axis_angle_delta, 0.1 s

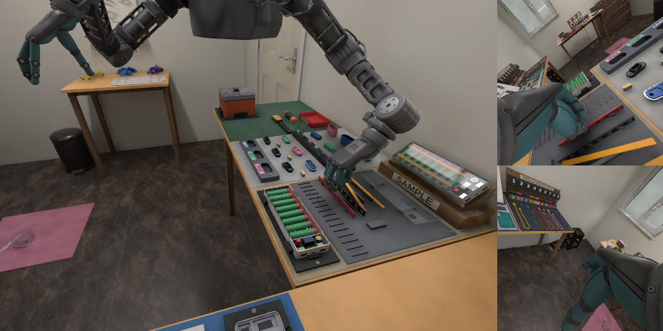R 529 -36 313, 0 0 -100, 100 0 0, 96, tips 15 -12 123, 21 106 124, 4 106 125, -13 107 122. L 120 535 45, 1 0 -100, -86 51 -1, 6, tips 15 -38 123, 23 -59 125, 6 -59 125, -10 -40 65. Base. Camera 659 715 431, -61 -58 -53, -69 73 0

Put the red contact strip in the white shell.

right position: 0.0 0.0 0.0
left position: 0.1 0.1 -0.1; rotation: 0.46 0.74 0.49 0.2; gripper: 1.2; thumb: 0.0 0.4 0.1; index: 0.0 -0.2 0.1; middle: 0.0 -0.2 0.1; ring: 0.0 0.0 0.1
base: 0.0 0.0 0.0
